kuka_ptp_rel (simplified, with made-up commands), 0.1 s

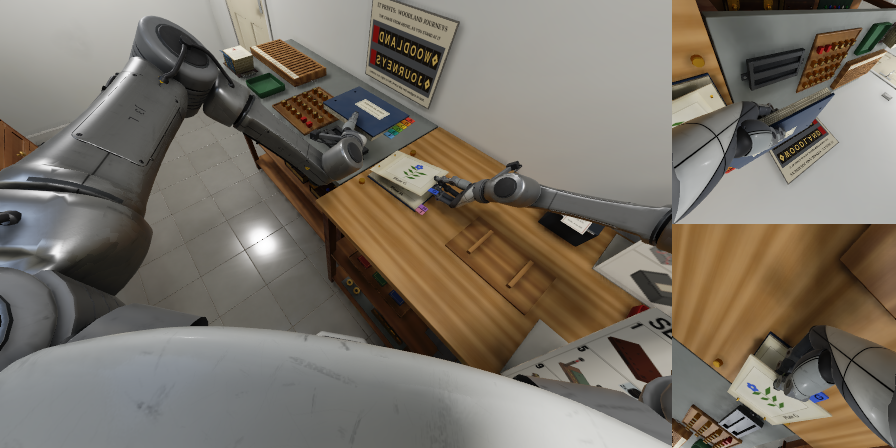R joints 55 66 -84 85 -69 16 -44, 697 -241 954, 65 74 -17, -3 -20 -98, 0, tips 17 43 134, 25 56 136, 7 55 135, -12 53 131. L joints 89 35 -120 99 -9 -73 -48, 768 43 1147, 87 -15 47, -48 1 88, 30, tips 26 -86 118, 33 -127 126, 6 -135 133, -21 -128 127. Torso joints 827. Base. Head 9 57. Camera 127 9 1512, 53 9 -84, 16 -99 0

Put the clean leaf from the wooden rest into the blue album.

R: PTP_REL {A1 0.09, A2 -0.39, A3 -0.34, A4 -0.49, A5 -0.18, A6 0.12, A7 0.14}
L: GRIP(14.4)
